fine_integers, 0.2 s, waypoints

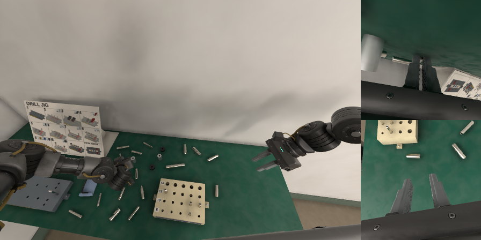R 350 -330 210, 0 58 -82, 100 0 0, 30. L 519 292 15, 74 31 -60, -39 92 0, 7. Base. Camera 130 -6 725, 68 -5 -73, -8 -100 0
35002,-33026,20954,-18732,-18659,-5943,2956,51853,29230,1521,-4457,21782,2229,663,0,0,0

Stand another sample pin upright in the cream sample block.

34997,-32967,20923,-18732,-18659,-5942,2956,50318,27345,6126,-4323,21828,2148,0,0,-1,7
